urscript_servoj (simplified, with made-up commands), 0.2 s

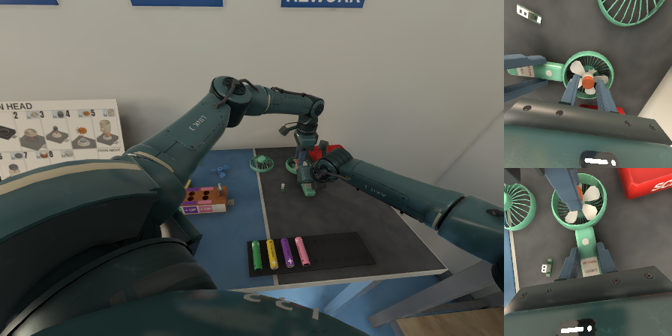R joints 86 -13 -104 55 -103 46 -149, 554 213 21, 40 42 -82, 73 -69 0, 33. L joints 101 26 -124 49 117 -76 149, 617 283 48, -1 1 -100, 74 68 0, 31. Torso joints 323. Base. Head 42 39. Camera 92 57 442, 57 52 -63, 67 -74 0
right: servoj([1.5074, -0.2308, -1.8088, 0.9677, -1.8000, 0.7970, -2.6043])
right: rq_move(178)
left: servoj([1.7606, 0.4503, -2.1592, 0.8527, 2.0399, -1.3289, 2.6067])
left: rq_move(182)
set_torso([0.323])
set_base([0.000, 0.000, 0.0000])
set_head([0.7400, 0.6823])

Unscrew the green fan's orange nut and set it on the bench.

right: servoj([1.4959, -0.2405, -1.8125, 0.9498, -1.7933, 0.7997, -2.6162])
right: rq_move(254)
left: servoj([1.7515, 0.4543, -2.1389, 0.8515, 2.0191, -1.3323, 2.2261])
set_base([0.000, 0.000, 0.0001])
